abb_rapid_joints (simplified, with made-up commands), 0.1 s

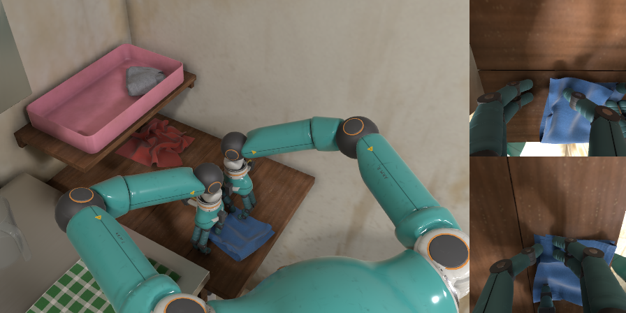R joints 112 28 -101 70 -72 70 19, 532 -7 839, -4 -4 -100, -74 -67 6, 14, tips 0 -16 146, 12 15 147, -12 15 147. L joints 99 50 -86 105 -94 74 27, 457 89 839, 2 -2 -100, 64 -76 3, 46, tips 0 33 145, 12 -31 146, -12 -31 146. Torso joints 443. Base. Camera -285 261 1848, 70 -22 -68, -28 -96 2
T_ROB_R: MoveAbsJ [112.2,27.6,-101.5,69.8,-72.4,70.4,18.5], v10, fine, tool0;
T_ROB_R: g_MoveTo 13.6;
T_ROB_R: Set_thumb [0.0,-15.8,145.5];
T_ROB_R: Set_index [11.5,15.1,146.7];
T_ROB_R: Set_middle [-11.5,14.9,146.6];
T_ROB_L: MoveAbsJ [98.8,50.1,-86.0,105.1,-93.7,74.1,26.9], v10, fine, tool0;
T_ROB_L: g_MoveTo 46.4;
T_ROB_L: Set_thumb [0.0,32.6,145.1];
T_ROB_L: Set_index [11.5,-31.1,146.5];
T_ROB_L: Set_middle [-11.5,-30.7,146.3];
Set_torso [442.9];
Set_base [0.0,0.0,0.0];

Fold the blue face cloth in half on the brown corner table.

T_ROB_R: MoveAbsJ [112.0,27.5,-101.6,69.7,-72.6,70.2,18.6], v30, fine, tool0;
T_ROB_R: g_MoveTo 14.4;
T_ROB_R: Set_thumb [0.0,-14.8,146.5];
T_ROB_R: Set_index [11.5,12.6,146.7];
T_ROB_R: Set_middle [-11.5,13.3,147.5];
T_ROB_L: MoveAbsJ [98.9,50.1,-86.0,105.1,-93.7,74.2,26.9], v20, fine, tool0;
T_ROB_L: g_MoveTo 46.2;
T_ROB_L: Set_thumb [0.0,32.6,146.1];
T_ROB_L: Set_index [11.5,-31.0,146.5];
T_ROB_L: Set_middle [-11.5,-31.1,146.3];
Set_base [0.2,0.0,0.0];
